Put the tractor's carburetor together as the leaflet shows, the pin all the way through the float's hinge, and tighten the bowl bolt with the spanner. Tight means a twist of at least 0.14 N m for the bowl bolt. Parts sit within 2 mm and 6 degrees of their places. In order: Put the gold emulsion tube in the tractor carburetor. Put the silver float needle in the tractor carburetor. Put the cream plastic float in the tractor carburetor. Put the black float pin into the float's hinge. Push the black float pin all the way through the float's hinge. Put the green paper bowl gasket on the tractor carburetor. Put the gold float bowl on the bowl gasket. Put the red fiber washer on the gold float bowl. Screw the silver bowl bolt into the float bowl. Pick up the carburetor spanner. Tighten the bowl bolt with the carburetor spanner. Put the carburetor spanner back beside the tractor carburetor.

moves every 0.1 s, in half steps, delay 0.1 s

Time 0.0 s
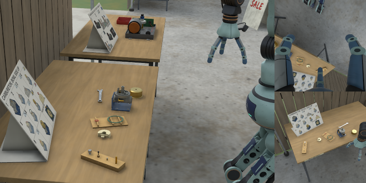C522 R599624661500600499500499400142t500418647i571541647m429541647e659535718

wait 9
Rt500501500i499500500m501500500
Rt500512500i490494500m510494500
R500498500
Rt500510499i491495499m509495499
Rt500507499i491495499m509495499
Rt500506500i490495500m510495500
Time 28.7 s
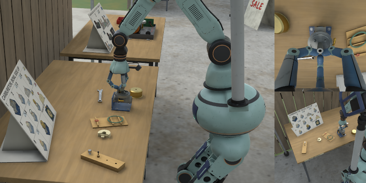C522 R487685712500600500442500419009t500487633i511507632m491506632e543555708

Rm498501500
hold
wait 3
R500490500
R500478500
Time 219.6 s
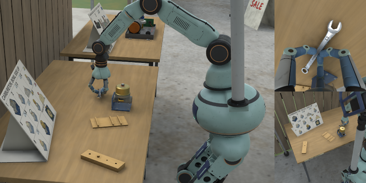C522 R463704743501600500600499507007t500481634i505504632m493504632e523581724

R499504501
R500506500
R500508500
R500508500
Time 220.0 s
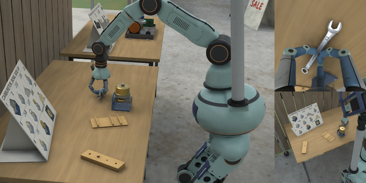C522 R463705744501600500600499507007t500481634i505504632m493504632e523582724

R500508500
R500510500
R500510500
R500508500i495496496
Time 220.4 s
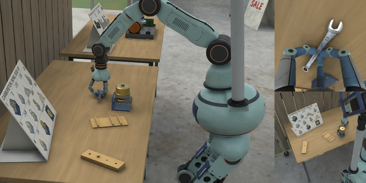C522 R463707744501600500600499507006t500481634i505504632m493504632e522583725

R500508500
R500498500
hold
hold
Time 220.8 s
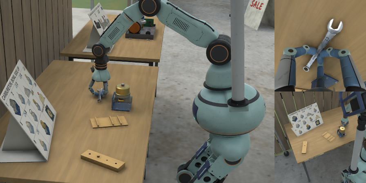C522 R463707744500600500600500507007t500481633i505504632m494504632e522584725

hold
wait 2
Rt500505497i496497497m504498497
Rt500500498i504501499m496502499
Rt500494499i514507501m487507501
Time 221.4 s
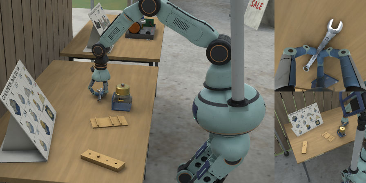C522 R463707744501600500600499507007t500481633i505504632m494504632e522583725

Rt500492500i517509501m484509501
Ri515508501m487507502
Rt500497500i508504500
Rm497502500
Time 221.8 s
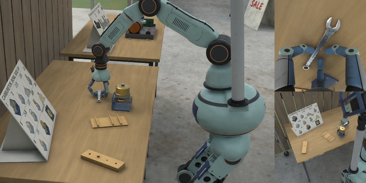C522 R463707744501600500600499507033t500474633i520512633m480512632e522583725

R500502500
hold
hold
hold
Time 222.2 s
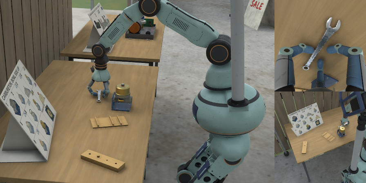C522 R463707744501600500600499507039t500473633i524513632m477514633e522584725

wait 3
R500478500
R500456500
R500444500
R500440500
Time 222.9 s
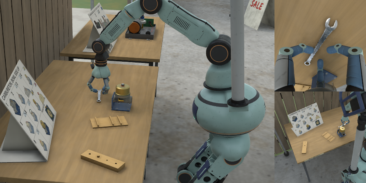C522 R463701744500600500600500507039t500473633i524513632m477514633e523581724

R500444500
R503454500
R503490500
R500520500
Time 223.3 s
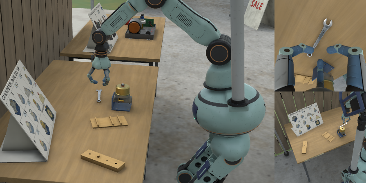C522 R463690744500600500600500507039t500473633i524513632m477514633e528574723

R499522499
hold
R500500500
hold
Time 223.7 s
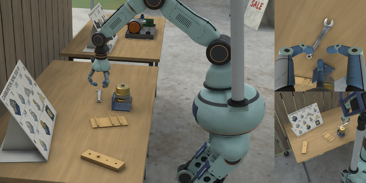C522 R463694743501600500600499507039t500473633i524513632m477514633e527575723

hold
R497522500
R494544500
R493550502
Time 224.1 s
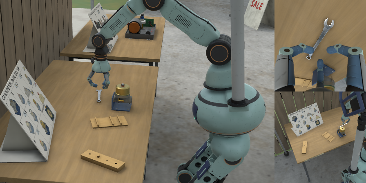C522 R463697743501600500600499507039t500473633i524513632m477514633e526576724

R494544500
R497538500
R497528500
R500516500
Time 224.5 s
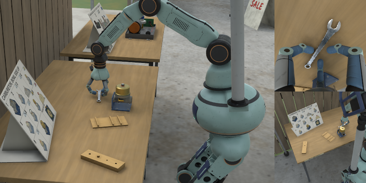C522 R462706744501600500600499507039t500473633i524513632m477514633e522583725

hold
hold
hold
R500500500
R500504500
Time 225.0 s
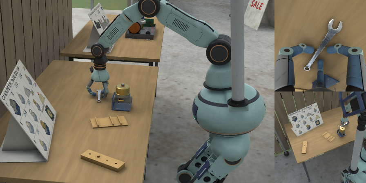C522 R462708744501600500600499507039t500473633i524513632m477514633e521584725

R500506500
R500506500
R500504500
R500504500
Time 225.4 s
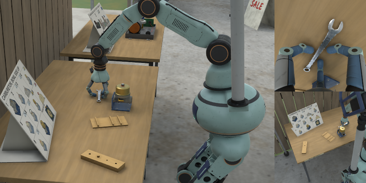C522 R462709744501600500600499507039t500473633i524513632m477514633e521585725

R500506500
R500500500
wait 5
Rt500505500i497499500m503498500
Rt500506500i496498500m504497500
